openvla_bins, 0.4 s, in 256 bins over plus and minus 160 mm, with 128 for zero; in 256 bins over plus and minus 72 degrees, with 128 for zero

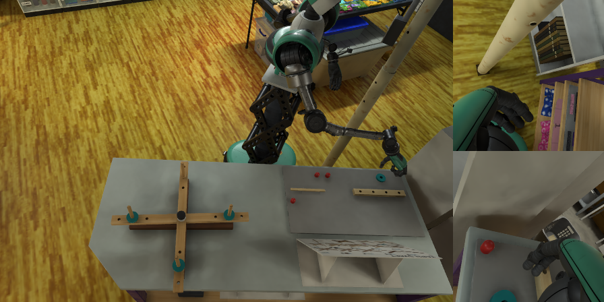R 799 91 1437, -8 59 80, 87 43 -23, 60, tips 15 9 124, 24 84 125, 6 84 126, -10 40 66, -22 39 59. L 643 -389 1753, -30 93 -20, -64 -36 -68, 52, tips 15 -13 124, 21 -80 125, 4 -81 125, -12 -80 121, -27 -83 110. Base. Camera 2077, 8 -59 -80

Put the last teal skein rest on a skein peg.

128 128 128 128 128 128 160 128 128 128 128 128 128 128 128 128 128 128 128 128 128 128 128 128 128 128 128 128 139 128 128 128 128 128 128 128 128 128 128 128 128 128 128 128 128 127 128
